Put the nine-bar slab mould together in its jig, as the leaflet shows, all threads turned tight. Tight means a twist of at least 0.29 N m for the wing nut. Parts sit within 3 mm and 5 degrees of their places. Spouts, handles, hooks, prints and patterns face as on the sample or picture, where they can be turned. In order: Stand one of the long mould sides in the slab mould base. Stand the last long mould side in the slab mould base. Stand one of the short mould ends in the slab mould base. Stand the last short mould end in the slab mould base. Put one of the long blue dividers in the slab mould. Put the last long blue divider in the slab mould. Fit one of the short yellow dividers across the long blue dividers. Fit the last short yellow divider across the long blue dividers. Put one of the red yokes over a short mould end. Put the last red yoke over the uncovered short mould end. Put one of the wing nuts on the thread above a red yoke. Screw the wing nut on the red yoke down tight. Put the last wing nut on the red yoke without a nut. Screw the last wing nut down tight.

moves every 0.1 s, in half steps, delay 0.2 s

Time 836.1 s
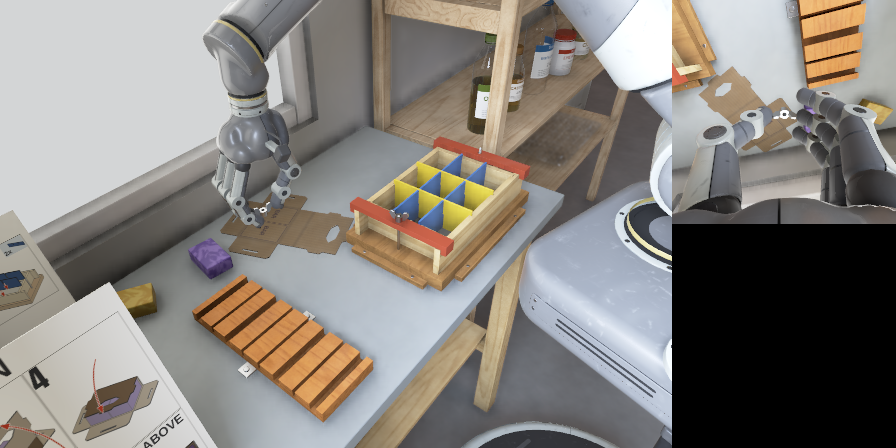C538 R462630432496600497417495445032t500472676i530525678m500528679r470525678e536506398

R595492548
R595492548499502499500
R595494551
R595494551501502499500
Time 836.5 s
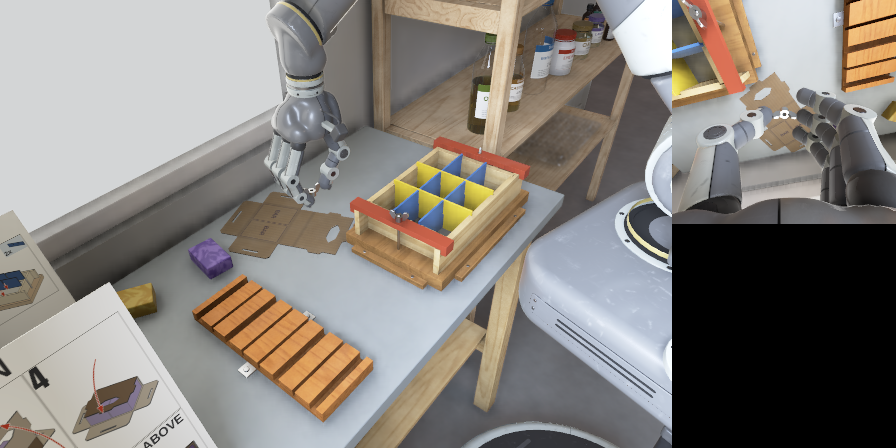C538 R483628443496600498416495446032t500472676i530525678m500528679r470525678e548498400

R594494550501502499500
R595494548
R597494550499502499500
R597494550499504499500
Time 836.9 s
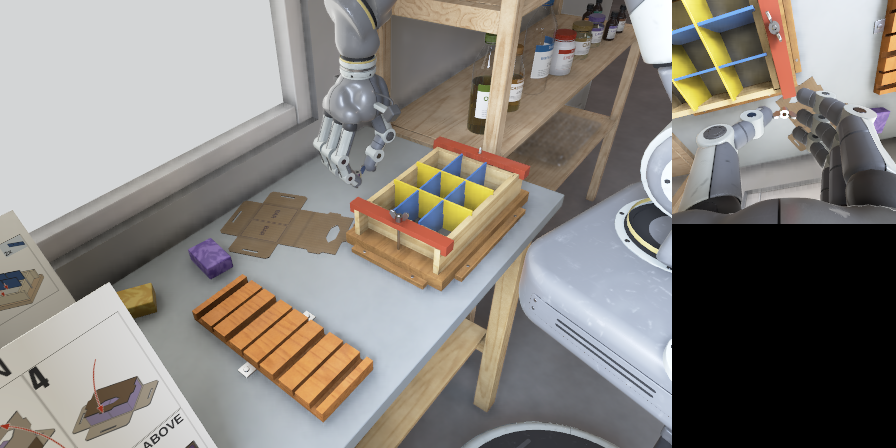C538 R504627454496600498415496447032t500472676i530525678m500528679r470525678e559494403

R594492550
R594494550
R595494548501502499500
R595494548
